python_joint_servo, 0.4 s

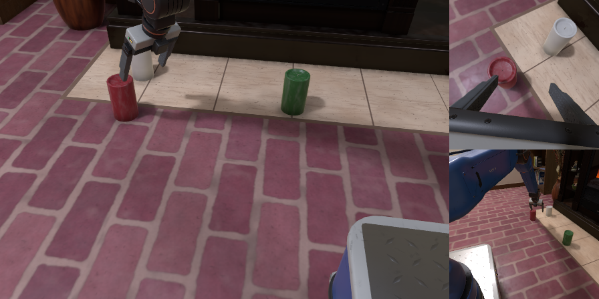R joints -50 74 63 1 13 0, 950 753 153, 32 39 -86, 77 -64 0, 114. Camera 42 390 693, 74 11 -66, 15 -99 1
arm.servo_j([-0.880, 1.286, 1.100, 0.010, 0.224, -0.008])
arm.gripper.move(0.114)

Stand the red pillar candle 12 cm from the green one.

arm.servo_j([-0.891, 1.291, 1.091, -0.020, 0.234, 0.021])
